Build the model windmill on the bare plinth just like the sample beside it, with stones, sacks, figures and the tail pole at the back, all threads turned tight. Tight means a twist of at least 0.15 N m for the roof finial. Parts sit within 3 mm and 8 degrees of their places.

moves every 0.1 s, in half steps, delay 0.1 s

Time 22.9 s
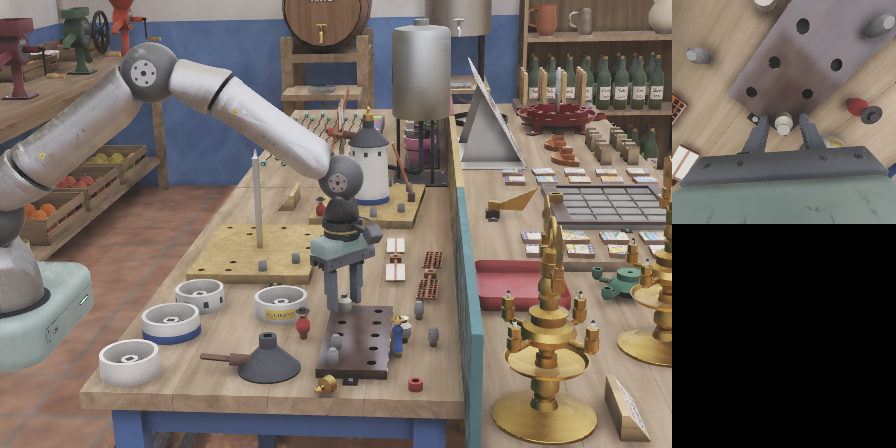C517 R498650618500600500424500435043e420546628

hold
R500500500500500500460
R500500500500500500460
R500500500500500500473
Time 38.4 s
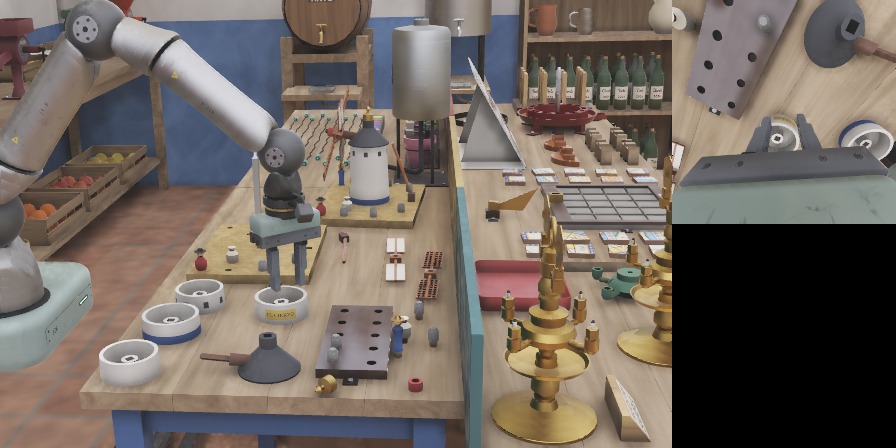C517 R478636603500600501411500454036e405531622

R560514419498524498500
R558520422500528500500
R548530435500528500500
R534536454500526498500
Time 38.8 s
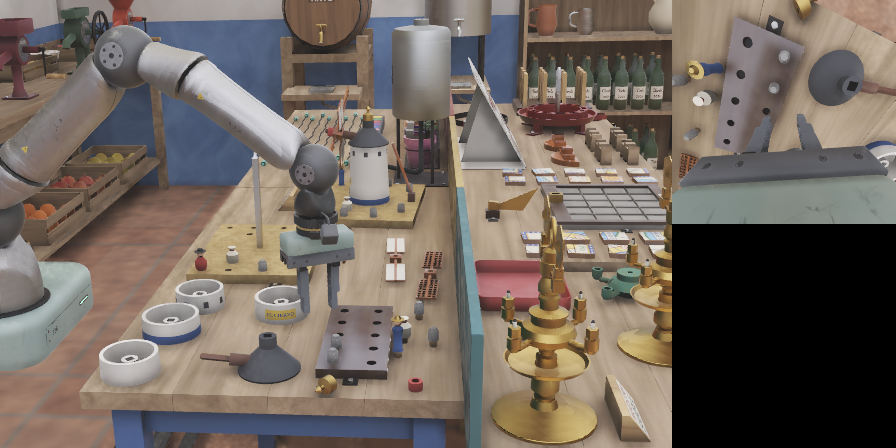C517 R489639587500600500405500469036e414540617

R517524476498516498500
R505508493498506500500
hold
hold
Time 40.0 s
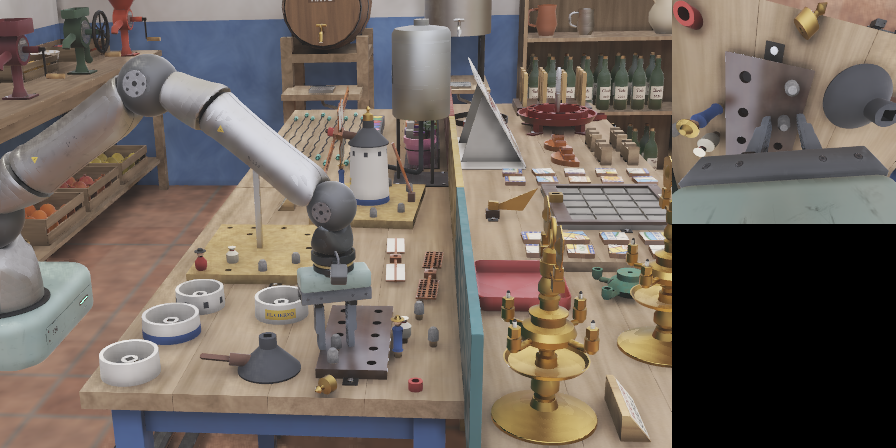C517 R494651581500600500402500481036e421549614

hold
R500500500500500500500
hold
hold
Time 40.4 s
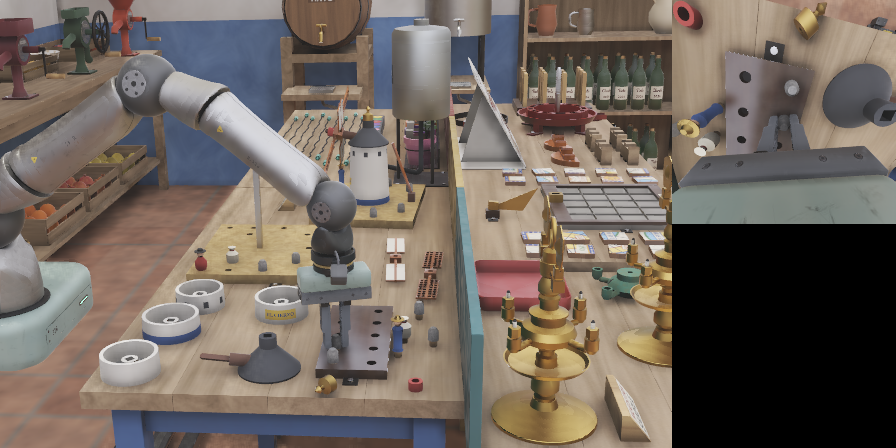C517 R494651581500600500402500481016e421549614

hold
R497470506500496500500
R490440519500492500500
R470442549500488500500
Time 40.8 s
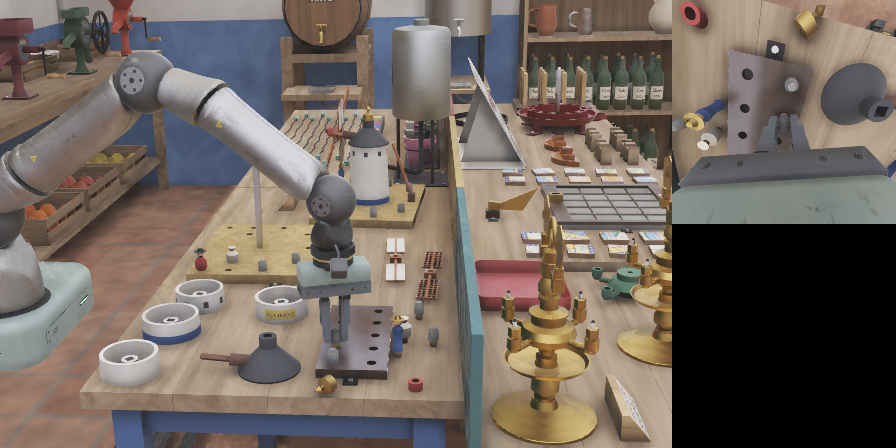C517 R494646582500600500402500480016e420548614

R455466577500484500500
R447482592500484500500
R442488594500486502500
R442494594500488502500
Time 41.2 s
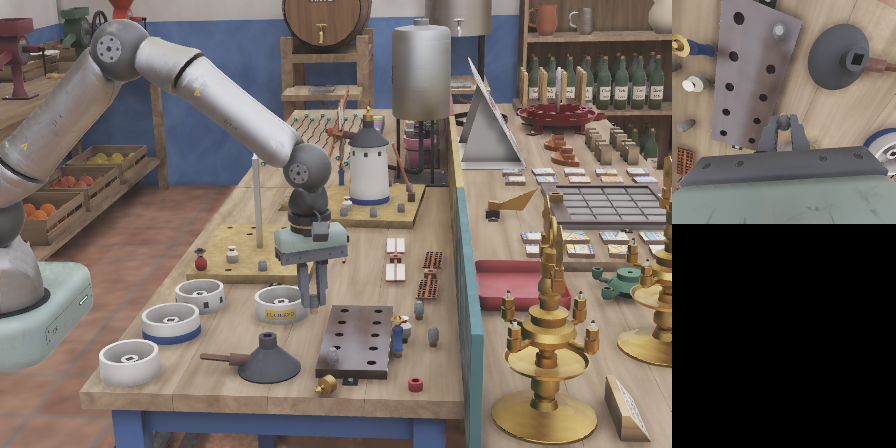C517 R484639599501600500405501469016e410536622

R444496594500488500500
R444496594500488500500
R442498594500488502500
R442498596500488502500
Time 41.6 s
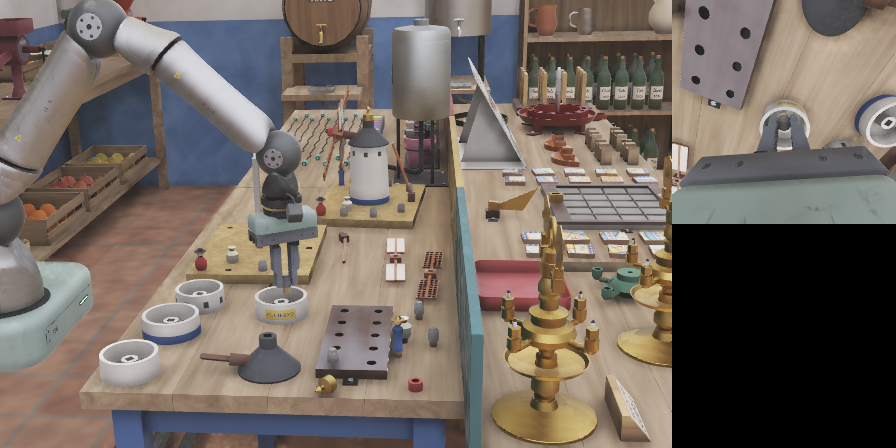C517 R469638622500600500409500459016e397526632

R444500596502488500500
R444500594502490500500
R445502592500488500500
R443504594500488500500
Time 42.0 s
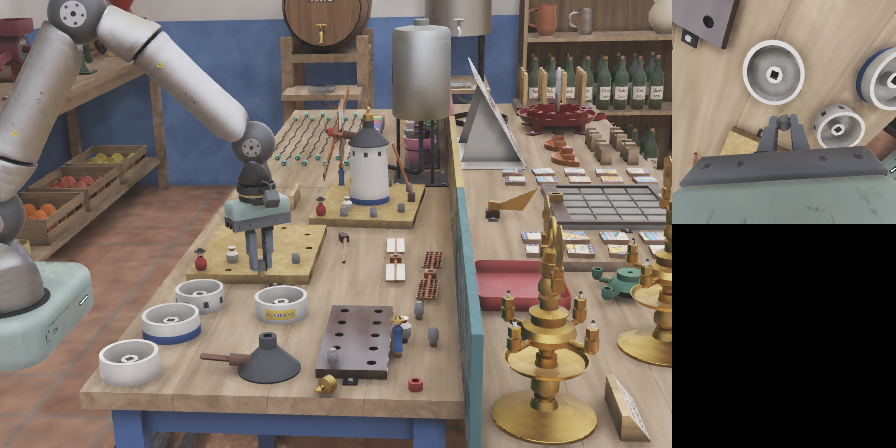C517 R459638641500600500412500452016e390522637

R444506594500488500500
R444510594500486502500
R447514590500484502500
R457526571500486500500
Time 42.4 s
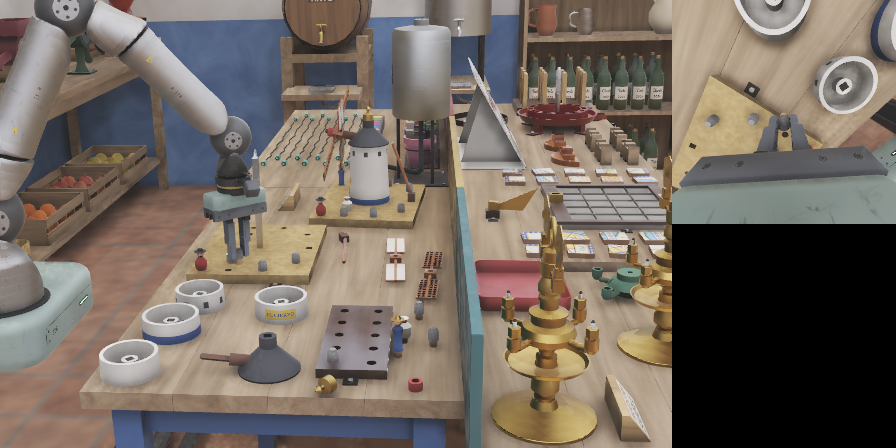C517 R446640661500600500418500443016e383520642

R470534551502486500500
R485524526
hold
R498500500500500500500
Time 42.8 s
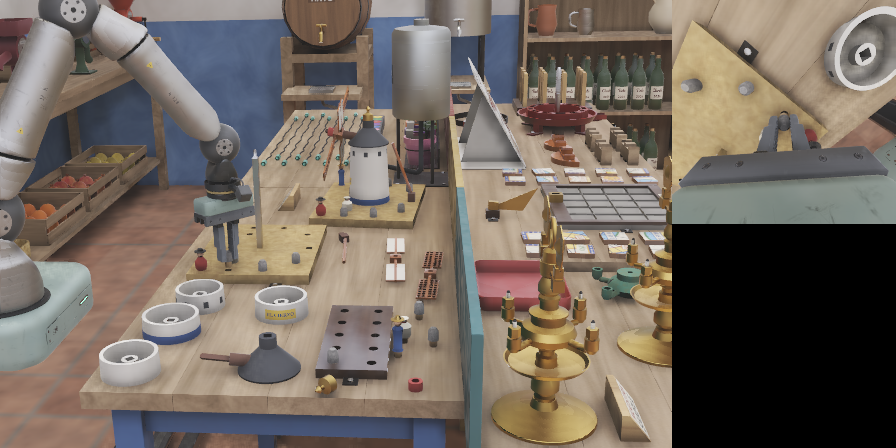C517 R441645671500600500422500437016e383521647

hold
hold
R502502498
R502506498
R502508500
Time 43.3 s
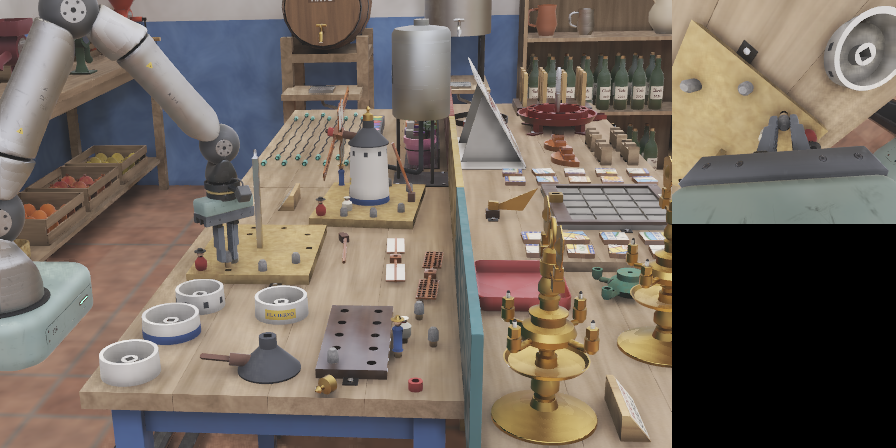C517 R441646671500600500422500437016e383521647

R500508500
R500510500
R500510500
R500510500
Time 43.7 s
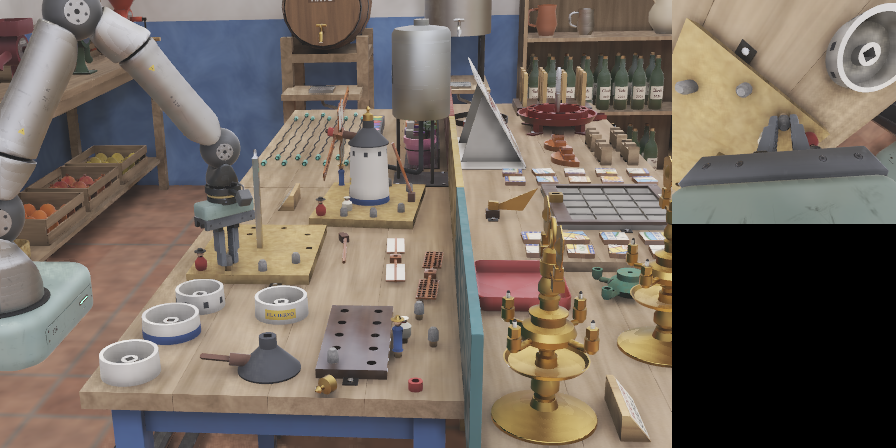C517 R441647671500600500422500437016e384522648

R500512500
R500510500
R500508500
R502506500
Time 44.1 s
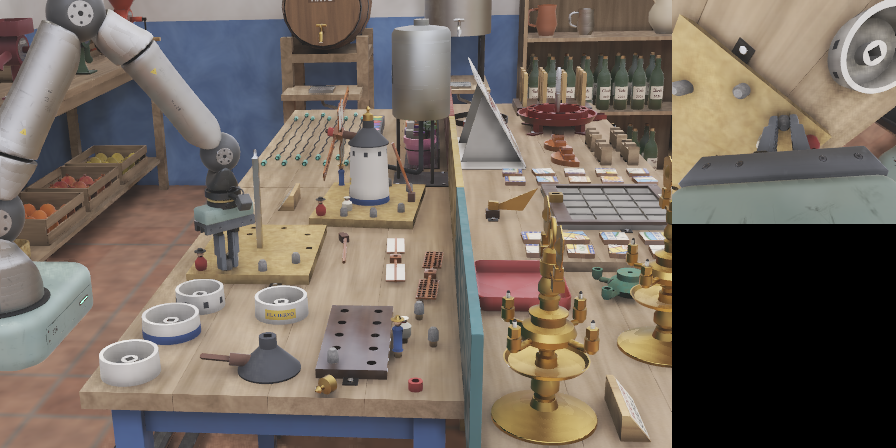C517 R441650671500600500422500437016e386522648

hold
hold
R500500500
hold
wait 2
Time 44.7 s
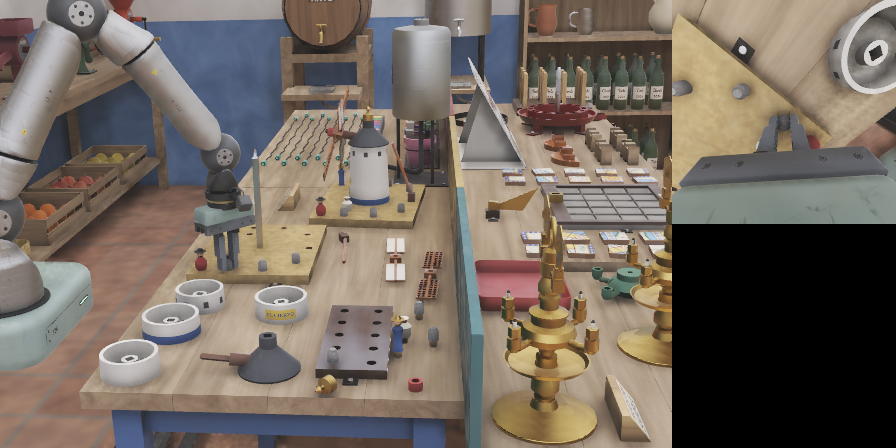C517 R441650671500600500422500437016e386523649

R500500500500500500514
hold
hold
hold
R502488500
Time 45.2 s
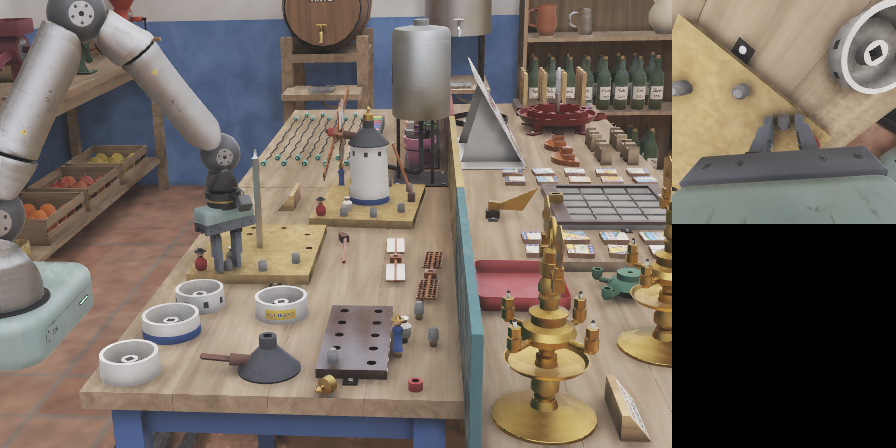C517 R441650671500600500422500437030e386523649

R506458497498498500500
R522438486496496498500
R552448466495492495500
R582468451495490495506
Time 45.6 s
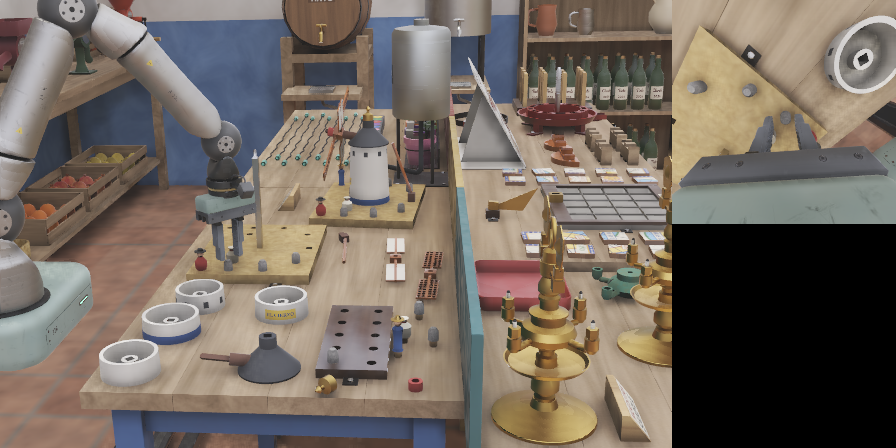C517 R443642669501600499423500436030e382520646

R593484445495490495500
R595490443495492493500
R595496443495492493500
R593500443495494493500
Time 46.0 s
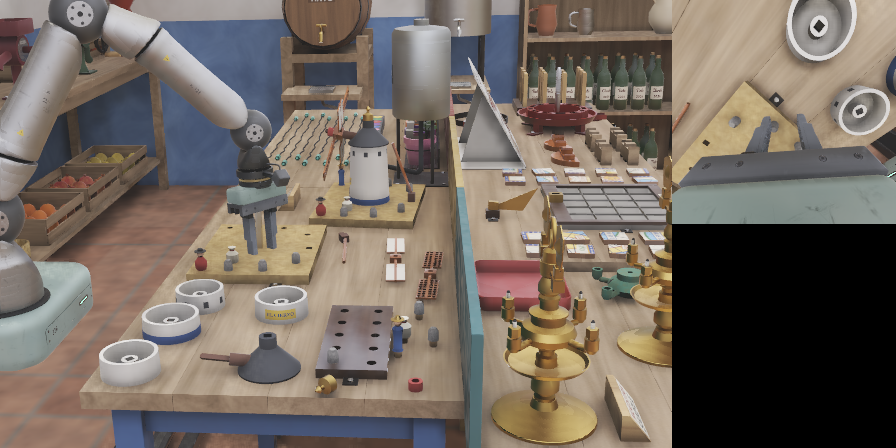C517 R462637658505600495428500430036e389523644

R593500443497494496500
R595500443497492496500
R595502443495492493500
R593502443495494493500
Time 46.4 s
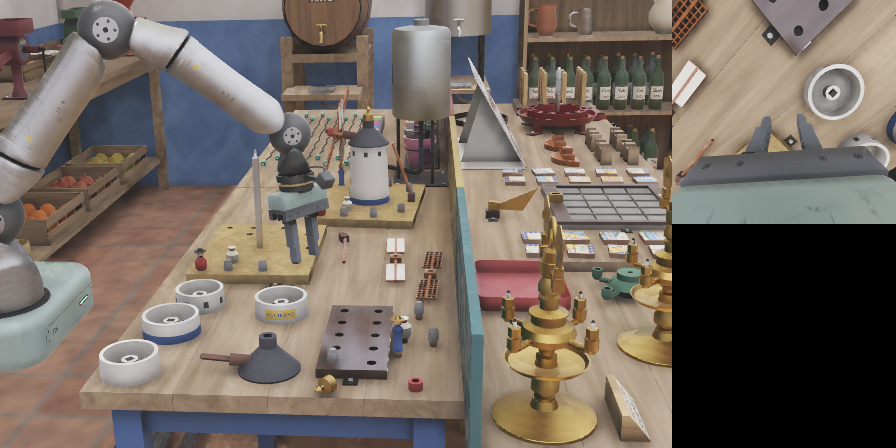C517 R483637645509599492432500427036e402530641

R593502443497494496500
R595506443497492494500
R595508445495492493500
R595508445495492493500
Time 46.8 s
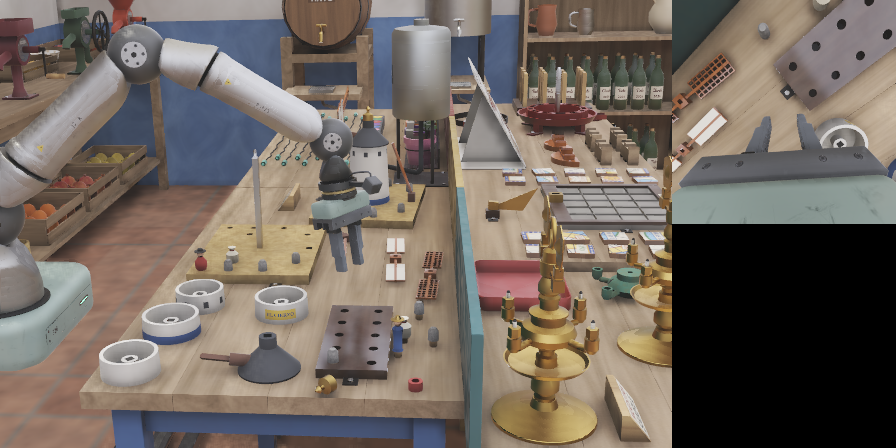C517 R504638632513599490436501423036e414541637

R595512443495492493500
R587520446495492493500
R572532456495492493500
R550532470495492493500
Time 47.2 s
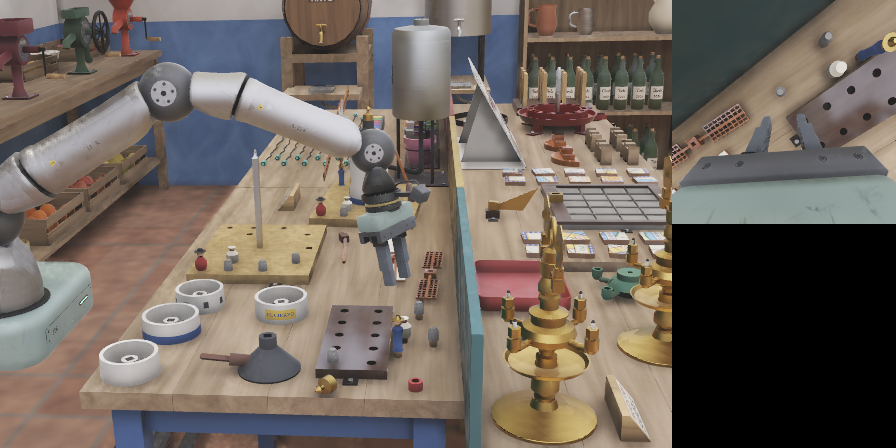C517 R526641619518597486442500419036e430561630

R524518487
hold
R500500500
hold
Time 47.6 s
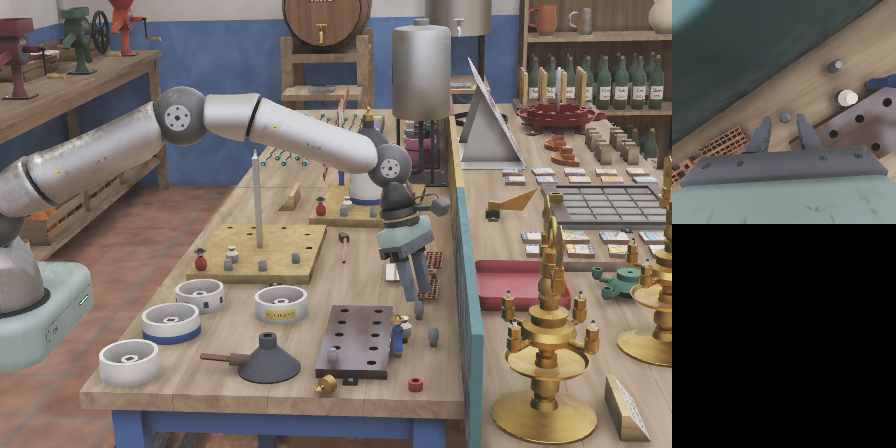C517 R531645616521597485444499417036e431565629

R500506500
R500518498500500498500
R502528498
R502528498
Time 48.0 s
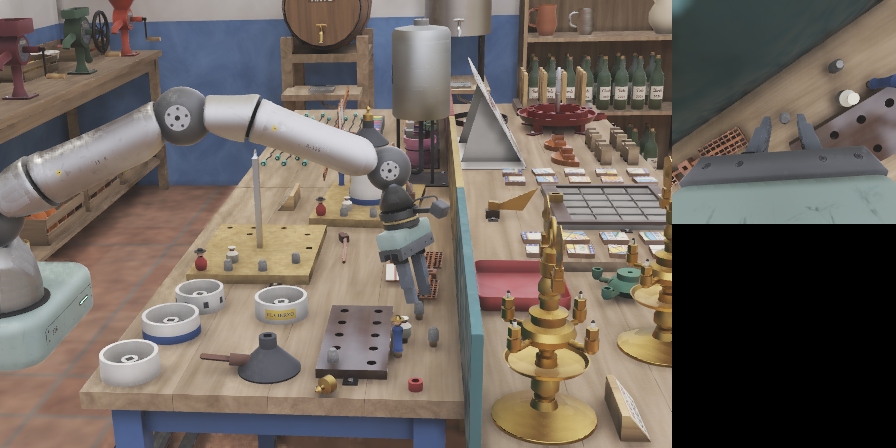C517 R531647616522597485444500417036e431565629

R502522498
hold
hold
R500500500500500500464
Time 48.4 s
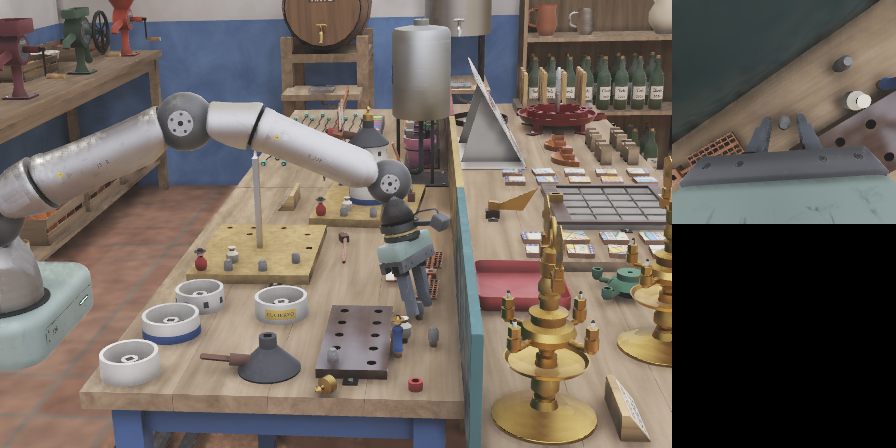C517 R531651616522597485444500417036e432567629

hold
hold
hold
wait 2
R501468508500498500500
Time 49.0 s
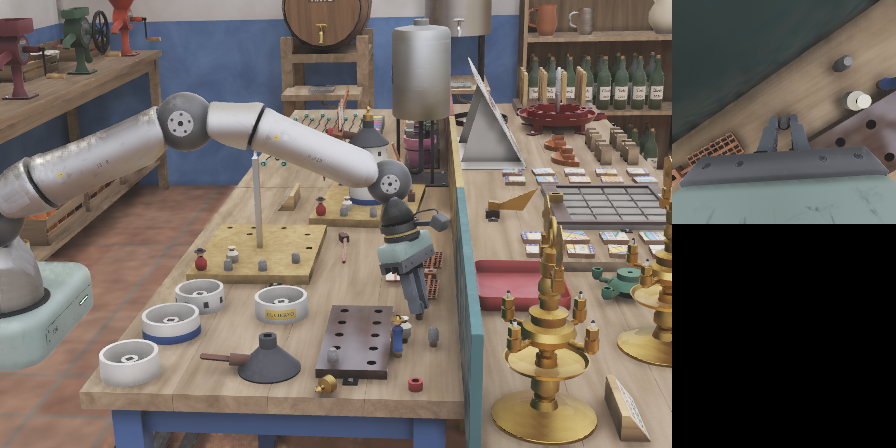C517 R531651616522597485444500417016e432567629

R504438521500494500500
R504434553500490500500
R502452585500488500500
R498464604500488500500
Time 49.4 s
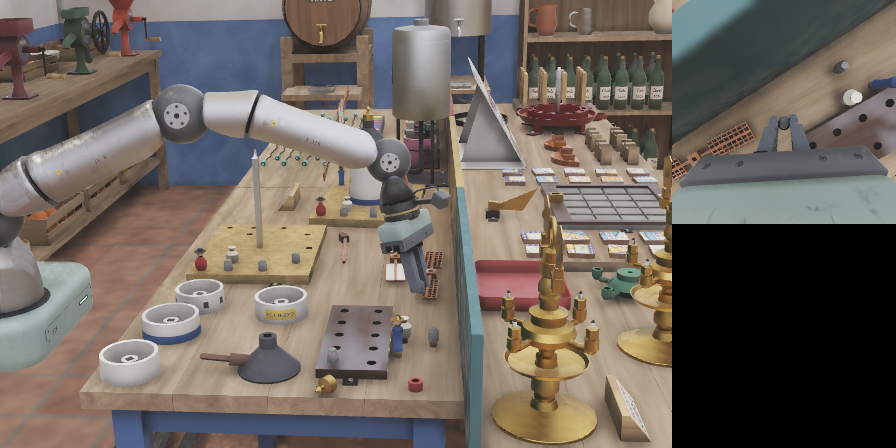C517 R532641621522597486447500415016e431564631

R491472606500488500500
R485478605500488500500
R480482604500490500500
R473488606500490500500
